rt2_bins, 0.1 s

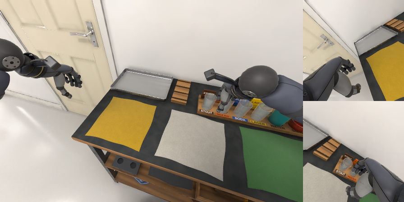R 520 -212 137, 4 3 -100, 96 -28 3, 49, tips 15 15 124, 21 78 125, 4 79 125, -12 80 122, -28 80 109. L 482 355 179, 0 -5 -100, -100 5 -1, 46, tips 16 -19 124, 21 -79 125, 4 -82 125, -12 -80 122, -28 -82 110. Base. Head 7 46. Camera 131 10 522, 69 8 -72, 12 -99 0

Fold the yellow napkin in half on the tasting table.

0 126 141 126 129 127 129 146 128 128 128 128 128 128 128 128 128 128 128 128 128 128 128 130 123 123 126 128 127 156 129 119 126 128 132 127 128 130 128 128 128 128 128 129 128 128 128 128 128 128
